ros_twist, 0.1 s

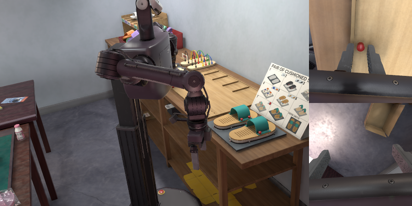R 388 -475 266, 0 0 -100, 0 100 0, 110. L -90 714 27, 0 1 -100, 77 64 1, 23. Base. Camera 643 -1427 953, -35 84 -42, 94 33 -13

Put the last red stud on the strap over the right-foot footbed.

right_twist: {linear: {x: 0.000, y: 0.000, z: 0.000}, angular: {x: 0.00, y: 0.00, z: 0.00}}
right_gripper: {position: 0.110}
left_twist: {linear: {x: 0.000, y: 0.000, z: 0.000}, angular: {x: 0.00, y: 0.00, z: 0.00}}
left_gripper: {position: 0.008}
cmd_vel: {linear: {x: 0.000, y: 0.000}, angular: {z: 0.00}}
